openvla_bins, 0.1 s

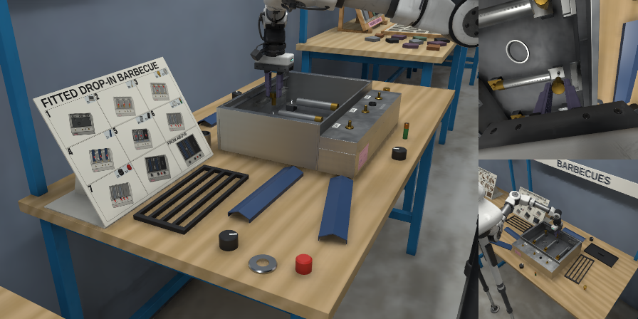R 107 -207 1459, 2 90 43, -88 -19 43, 23. Base. Camera 543, -2 -91 -42

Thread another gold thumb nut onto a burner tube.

128 134 132 126 128 128 1 128 128 128
